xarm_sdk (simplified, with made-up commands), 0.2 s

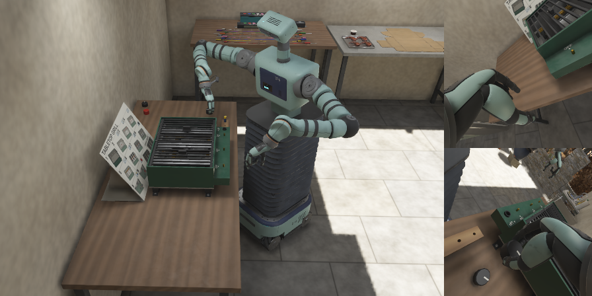R 358 -207 160, 0 -1 -100, 42 91 -1, 31, tips 13 16 105, 18 60 105, 3 61 105. L 548 331 211, 0 0 -100, -94 34 0, 31, tips 13 -9 105, 12 -69 106, 5 -36 62. Base. Camera 1423 1153 1176, -52 -61 -59, -77 64 1
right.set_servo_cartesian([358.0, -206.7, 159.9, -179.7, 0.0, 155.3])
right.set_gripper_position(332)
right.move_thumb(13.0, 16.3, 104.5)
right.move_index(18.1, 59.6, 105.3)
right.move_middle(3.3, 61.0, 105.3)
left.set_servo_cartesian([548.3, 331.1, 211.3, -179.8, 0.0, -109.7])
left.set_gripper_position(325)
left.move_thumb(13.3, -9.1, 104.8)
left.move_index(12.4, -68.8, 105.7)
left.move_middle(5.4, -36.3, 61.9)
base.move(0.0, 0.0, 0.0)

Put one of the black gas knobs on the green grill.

right.set_servo_cartesian([368.4, -166.2, 188.5, -180.1, -0.2, 154.8])
right.set_gripper_position(171)
right.move_thumb(13.0, 28.3, 102.5)
right.move_index(17.1, 52.6, 104.3)
right.move_middle(3.3, 56.0, 104.3)
left.set_servo_cartesian([548.2, 331.2, 211.2, -179.8, 0.0, -109.7])
left.move_thumb(13.2, -9.3, 104.8)
left.move_index(12.4, -68.8, 105.8)
left.move_middle(5.5, -36.3, 62.0)
base.move(0.0, -0.1, 0.0)
